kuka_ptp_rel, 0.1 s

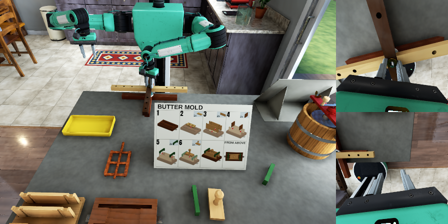R joints 106 80 -84 127 -75 105 41, 404 -385 284, 0 0 -100, 15 -99 0, 46. L joints 100 11 -108 113 92 -71 75, 425 -48 104, 0 -1 -100, -43 -90 1, 25. Torso joints 588. Base. Camera 1465 60 787, -76 1 -65, -1 100 2

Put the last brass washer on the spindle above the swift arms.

L: GRIP(50.0)
